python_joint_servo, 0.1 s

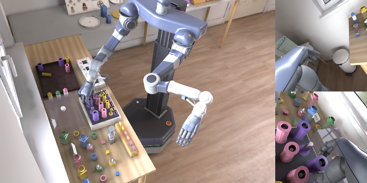R joints 31 34 -55 93 19 -76 17, 549 -121 111, 0 0 -100, 98 22 0, 40, tips 15 19 124, 24 74 125, 6 75 125, -10 42 58, -22 41 52. L joints 6 78 84 96 -29 -98 -88, 455 511 242, 20 2 -98, -97 -10 -20, 96, tips 15 12 123, 21 -106 124, 4 -106 125, -13 -107 122, -28 -104 102. Torso joints 589. Base. Camera 1263 762 1442, -55 -39 -74, -64 77 7
right.servo_j([0.545, 0.595, -0.958, 1.618, 0.327, -1.318, 0.294])
right.gripper.move(0.040)
right.move_thumb(0.015, 0.019, 0.124)
right.move_index(0.024, 0.074, 0.125)
right.move_middle(0.006, 0.075, 0.125)
right.move_ring(-0.010, 0.042, 0.058)
right.move_little(-0.022, 0.041, 0.052)
left.servo_j([0.108, 1.354, 1.469, 1.674, -0.505, -1.715, -1.535])
left.gripper.move(0.096)
left.move_thumb(0.015, 0.012, 0.123)
left.move_index(0.021, -0.106, 0.124)
left.move_middle(0.004, -0.106, 0.125)
left.move_ring(-0.013, -0.107, 0.122)
left.move_little(-0.028, -0.104, 0.102)
torso.move(0.589)
base.move(0.000, 0.000, 0.000)

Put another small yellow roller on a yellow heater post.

right.servo_j([0.551, 0.657, -0.956, 1.654, 0.374, -1.384, 0.303])
right.gripper.move(0.037)
right.move_thumb(0.015, 0.022, 0.124)
right.move_index(0.024, 0.071, 0.125)
right.move_middle(0.006, 0.071, 0.125)
right.move_ring(-0.010, 0.040, 0.066)
right.move_little(-0.021, 0.040, 0.059)
